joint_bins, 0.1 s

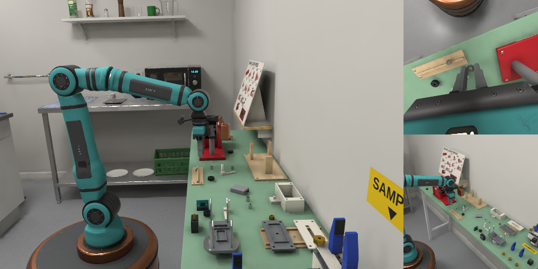R joints -5 -12 116 0 76 1, 526 36 66, 0 0 -100, -5 100 0, 17. Camera 761 -1204 490, -17 95 -26, 98 17 -3

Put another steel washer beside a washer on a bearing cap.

117 128 124 128 132 162 0
